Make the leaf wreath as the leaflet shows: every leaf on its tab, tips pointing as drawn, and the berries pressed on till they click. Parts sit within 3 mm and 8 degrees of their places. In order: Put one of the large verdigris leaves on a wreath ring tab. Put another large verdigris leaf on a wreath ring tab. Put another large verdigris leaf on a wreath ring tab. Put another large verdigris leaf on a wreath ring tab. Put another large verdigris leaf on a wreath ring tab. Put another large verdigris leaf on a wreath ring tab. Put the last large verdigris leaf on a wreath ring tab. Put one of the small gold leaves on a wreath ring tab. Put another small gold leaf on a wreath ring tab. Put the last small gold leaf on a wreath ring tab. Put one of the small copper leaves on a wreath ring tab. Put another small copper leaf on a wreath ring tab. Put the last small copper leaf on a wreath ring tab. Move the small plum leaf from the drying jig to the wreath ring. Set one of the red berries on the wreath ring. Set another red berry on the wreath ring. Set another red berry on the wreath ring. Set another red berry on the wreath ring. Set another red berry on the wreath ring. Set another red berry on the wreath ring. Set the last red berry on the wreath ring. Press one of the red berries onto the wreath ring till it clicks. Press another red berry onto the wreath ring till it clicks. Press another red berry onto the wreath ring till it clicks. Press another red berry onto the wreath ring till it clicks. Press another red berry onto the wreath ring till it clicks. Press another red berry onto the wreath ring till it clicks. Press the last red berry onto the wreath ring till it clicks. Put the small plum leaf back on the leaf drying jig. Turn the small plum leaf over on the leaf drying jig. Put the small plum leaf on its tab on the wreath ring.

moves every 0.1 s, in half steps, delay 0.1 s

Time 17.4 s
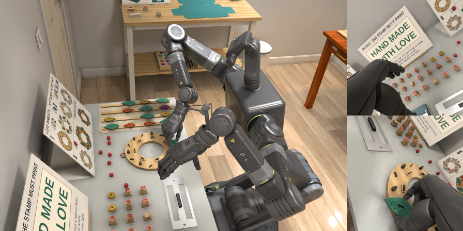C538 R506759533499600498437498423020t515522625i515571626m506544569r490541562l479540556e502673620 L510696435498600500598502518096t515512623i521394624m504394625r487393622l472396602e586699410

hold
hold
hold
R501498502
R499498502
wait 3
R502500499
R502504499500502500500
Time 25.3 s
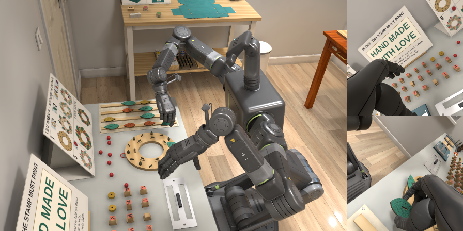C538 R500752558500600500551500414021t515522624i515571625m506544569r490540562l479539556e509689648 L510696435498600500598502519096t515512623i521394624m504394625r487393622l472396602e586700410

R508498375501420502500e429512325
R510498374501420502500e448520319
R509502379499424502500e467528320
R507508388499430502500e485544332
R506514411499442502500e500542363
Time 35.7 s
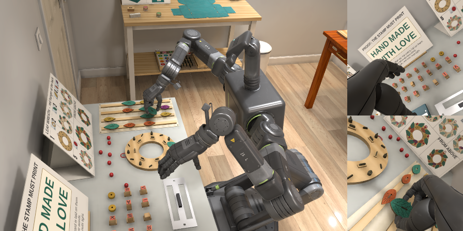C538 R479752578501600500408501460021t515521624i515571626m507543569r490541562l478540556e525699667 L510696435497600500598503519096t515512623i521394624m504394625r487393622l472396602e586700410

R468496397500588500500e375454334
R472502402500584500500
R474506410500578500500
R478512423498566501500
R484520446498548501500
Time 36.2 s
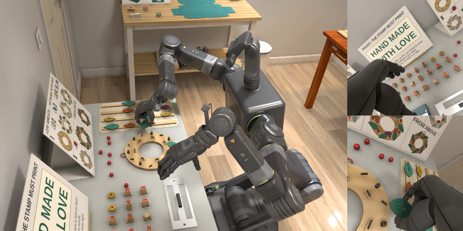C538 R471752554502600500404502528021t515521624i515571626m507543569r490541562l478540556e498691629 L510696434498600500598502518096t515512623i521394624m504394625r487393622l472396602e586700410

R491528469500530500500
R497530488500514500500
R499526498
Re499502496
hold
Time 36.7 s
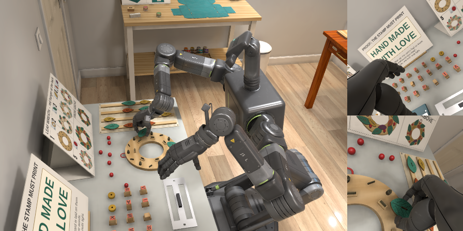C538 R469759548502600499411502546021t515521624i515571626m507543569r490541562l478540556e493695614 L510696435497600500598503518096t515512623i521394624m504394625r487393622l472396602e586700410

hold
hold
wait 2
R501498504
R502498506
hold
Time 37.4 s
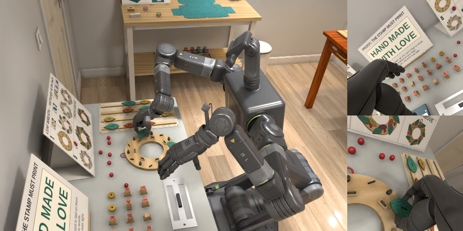C538 R469759548502600499411502545021t515521624i515571626m507543569r490541562l478540556e493694614 L510696435497600500598502518096t515512623i521394624m504394625r487393622l472396602e586700410

hold
hold
R498500501
R496500501499498498500
R496504501
R499504502500498500500
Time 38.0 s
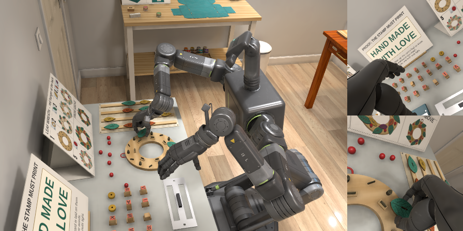C538 R469759548502600499410503544021t515521624i515571626m507543569r490541562l478540556e493694615 L510696435498600500598502518096t515512623i521394624m504394625r487393622l472396602e586700410

R501506502
R502506501
hold
hold
hold
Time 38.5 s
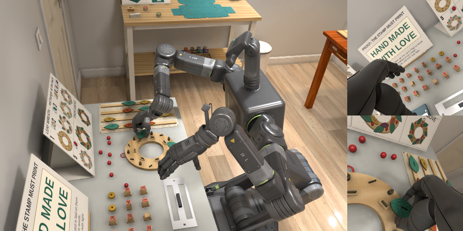C538 R469761548502600499410502544021t515521624i515571626m507543569r490541562l478540556e493695615 L510696435498600500598502518096t515512623i521394624m504394625r487393622l472396602e586700410

Rt500504499i501496499
Rt500501500i500499500
Rt500499500i500501500
Rt500499500i500501500
Rt500498500i500502500
Rt500497500i500502500
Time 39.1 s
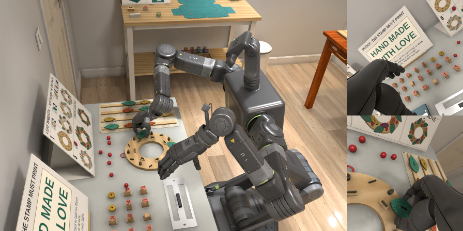C538 R469761548502600499410502544023t515520624i515572626m506543569r490541562l478540556e493695615 L510696435497600500598502518096t515512623i521394624m504394625r487393622l472396602e586700410

Rt500495500i500506500m500500501r500500501l500500501
Rt500497500i500505500m500500503r500500502l500500502
Ri500503500m500500503l501499503
Rm500500503r500500502
R501496502i500499500
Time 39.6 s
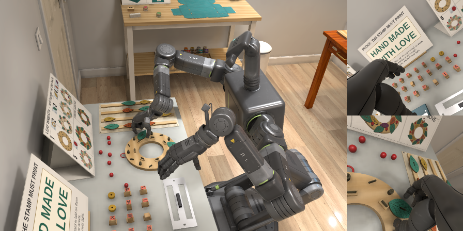C538 R469761548502600499410502544030t514516624i515578626m506543572r490541564l479539558e493695615 L510696435498600500598502518096t515512623i521394624m504394625r487393622l472396602e586700410

R501480502r500499502l500500501
R501464504m500500501
R499456517501508502500
R493460535501516502500
R483470563501530502500e512482534
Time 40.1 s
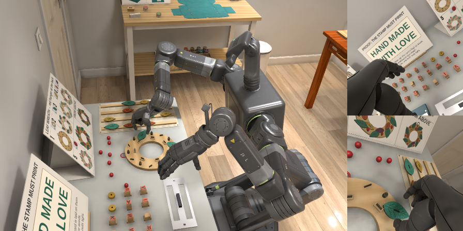C538 R468755549501600499412502547030t514516624i515577626m506543574r491540566l479539559e493693616 L510696435497600500598502518096t515512623i521394624m504394625r487393622l472396602e586700410

R473480587501542502500e515484544
R467490609501552502500e520476548
R464496621502560501500e521480552
R463496625502562501500e523474545
R462498628502564499500e521482544
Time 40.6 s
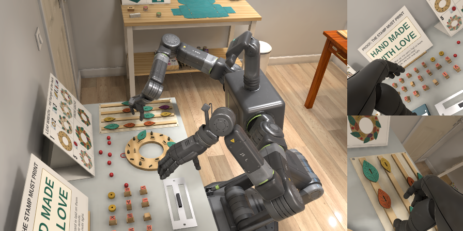C538 R461752573500600500437500578030t515516624i515577626m506543574r491540566l479539560e497688627 L510696435497600500598503518096t515512623i521394624m504394625r487393622l472396602e586700410

R461496626502562501500
R463500625502562501500
R465502616502558501500
R468506605502550499500
R477512578502538499500e504512513
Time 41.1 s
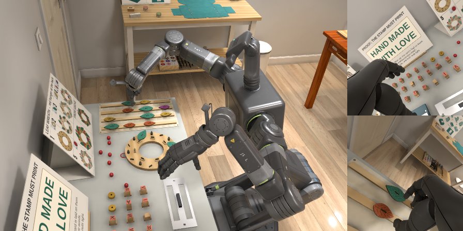C538 R451752603500600501484499599029t515516624i515577626m506543574r491540566l479539560e502688637 L510696435498600500598502518096t515512623i521394624m504394625r487393622l472396602e586700410

R486516552502524501500
R495516524502512501500
R499516511
R501510502
hold
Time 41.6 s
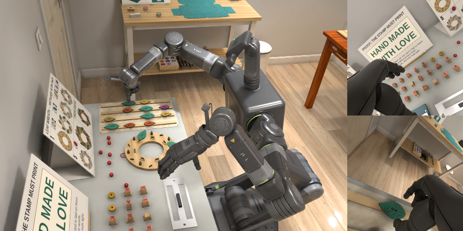C538 R448756612500600502499498600029t515516624i515577626m506543574r491540566l479539560e502691639 L510696435498600500598502518096t515512623i521394624m504394625r487393622l472396602e586700410

R502498499
hold
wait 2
R501514502
R501530502
R502536501
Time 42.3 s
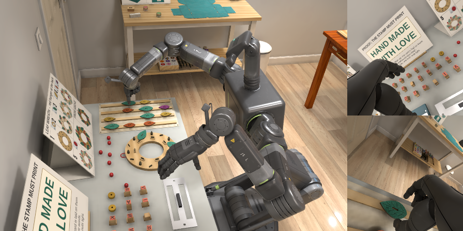C538 R448758612500600502499498600029t515516624i515577626m506543574r491540566l479539560e502692639 L510696435497600500598503518096t515512623i521394624m504394625r487393622l472396602e586700410

R502528501
R502516499
hold
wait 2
Rt500505500i500493500
hold
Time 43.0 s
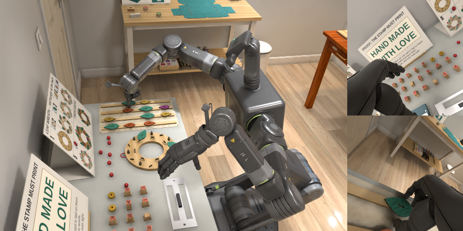C538 R448763612500600502499498600029t515516624i515577626m506543574r491540566l479539560e501695639 L510696435497600500598503518096t515512623i521394624m504394625r487393622l472396602e586700410

Rt500505500i500493500
Rt500504500i500493500
Rt500501500i500496499
Rt501503499i501495498m500500498r499500498l500500499
R501488502t501504499m500500497l500500497
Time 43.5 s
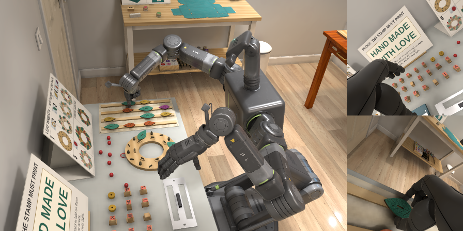C538 R448763612500600502499498600022t515520625i515570626m506543574r491540566l479539560e501695639 L510696435498600500598502518096t515512623i521394624m504394625r487393622l472396602e586700410

R501468502t501507499i501495499m500500497r500500497
R504450499500494500500i500495500m500500497e506472500
R510446491500484500500
R517454480500468500500t500505499r500501498l500501499
R524468468500450500500
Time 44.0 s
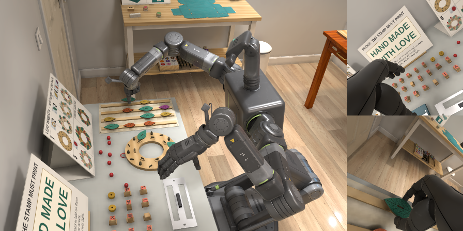C538 R448756611500600502495498600021t515520624i515570626m507543570r490540563l479539557e503691640 L510696435498600500598502518096t515512623i521394624m504394625r487393622l472396602e586700410

R530482458500434500500
R536492450500422500500e523490531
R539496447500416500500e526490532
R542498444500412500500e529492537
R542500444498412501500e529500537
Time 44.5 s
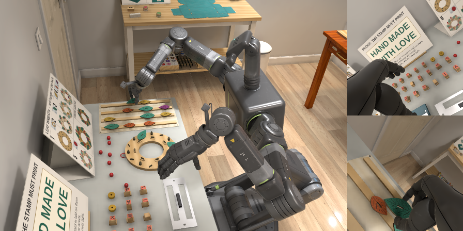C538 R456751600499600502443497582021t515520624i515569626m507543570r490541561l478540556e508687646 L510696435497600500598503518096t515512623i521394624m504394625r487393622l472396602e586699410

R540498445498414501500e530506539
R540498445498412501500e532506539
R541500447500412500500
R541498447500414500500
R539496447498414499500
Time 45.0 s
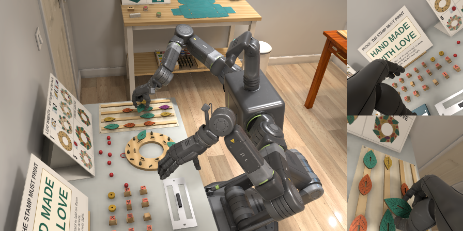C538 R465752586497600501402497520021t515520624i515569626m507543570r490541561l478540556e515688655 L510696435498600500598502518096t515512623i521394624m504394625r487393622l472396602e586700410

R540498445498414499500e525510528
R538498445498414499500
R538498445498414501500
R538500445498412501500
R539500447499414498500
